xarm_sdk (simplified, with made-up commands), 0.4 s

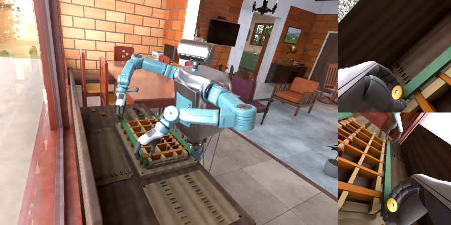R 547 -74 71, 0 0 -100, 48 88 0, 33, tips 15 23 124, 24 71 125, 6 71 125. L 543 339 71, 0 0 -100, -100 -4 0, 33, tips 15 -23 124, 24 -71 125, 6 -71 126. Base. Camera 815 962 586, -46 -79 -40, -88 45 13
right.set_servo_cartesian([546.6, -73.6, 71.0, -179.7, 0.1, 151.5])
right.set_gripper_position(296)
right.move_thumb(15.1, 22.5, 124.3)
right.move_index(24.4, 71.2, 125.5)
right.move_middle(6.0, 70.8, 124.9)
left.set_servo_cartesian([542.6, 339.2, 70.7, 179.8, 0.1, -87.9])
left.set_gripper_position(296)
left.move_thumb(14.6, -22.9, 124.3)
left.move_index(23.7, -71.2, 125.4)
left.move_middle(5.8, -71.4, 125.8)
base.move(0.0, 0.0, 0.0)

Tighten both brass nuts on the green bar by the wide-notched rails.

right.set_servo_cartesian([546.6, -74.4, 70.3, -179.7, 0.0, 189.7])
right.set_gripper_position(294)
right.move_thumb(14.9, 22.4, 124.3)
right.move_index(24.3, 71.3, 125.5)
right.move_middle(6.0, 70.8, 124.8)
left.set_servo_cartesian([543.0, 338.3, 70.7, 179.9, 0.1, -50.4])
left.set_gripper_position(298)
left.move_thumb(14.7, -22.7, 124.3)
left.move_index(23.6, -71.3, 125.4)
left.move_middle(5.8, -71.5, 125.8)
base.move(0.0, -0.1, 0.0)
